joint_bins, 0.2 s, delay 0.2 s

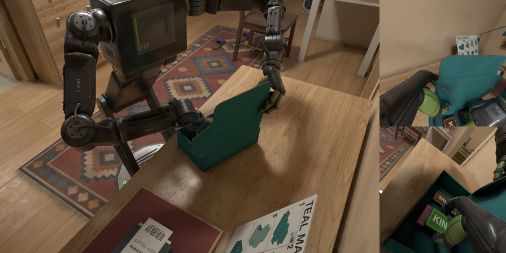R joints 52 32 -74 106 68 -56 -20, 394 7 35, 1 1 -100, 8 100 1, 47, tips 15 14 124, 24 76 125, 6 75 125, -10 43 56, -22 42 51. L joints 78 67 -92 118 70 -24 70, 482 132 185, -6 -71 -70, -100 8 0, 28, tips 14 -25 124, 23 -68 125, 6 -68 124, -10 -41 62, -21 -40 56. Torso joints 401. Base. Camera 919 -485 752, -59 46 -67, 63 78 -3

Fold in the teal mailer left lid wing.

128 128 128 128 128 128 128 85 128 128 128 128 128 128 128 128 128 128 128 128 128 128 128 128 128 128 127 129 128 127 22 129 126 128 128 131 128 128 130 128 128 128 127 128 128 128 128 128 128 128
